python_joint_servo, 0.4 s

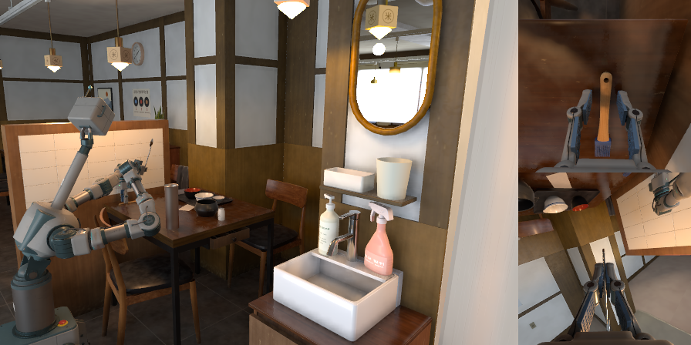R joints 124 22 -44 108 62 -71 53, 586 42 333, 67 72 -20, -67 69 26, 2. L joints 136 10 94 44 73 97 128, 646 563 27, 0 0 -100, -4 100 0, 38. Torso joints 44. Base. Camera -193 -1904 728, 62 76 -20, 78 -63 1
right.servo_j([2.172, 0.388, -0.769, 1.892, 1.079, -1.246, 0.923])
right.gripper.move(0.002)
left.servo_j([2.379, 0.173, 1.643, 0.777, 1.268, 1.695, 2.228])
left.gripper.move(0.038)
torso.move(0.044)
base.move(0.000, 0.000, 0.000)

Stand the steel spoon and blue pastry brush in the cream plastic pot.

right.servo_j([2.171, 0.388, -0.769, 1.892, 1.077, -1.244, 0.923])
right.gripper.move(0.000)
left.servo_j([2.373, 0.190, 1.648, 0.741, 1.271, 1.697, 2.234])
left.gripper.move(0.035)
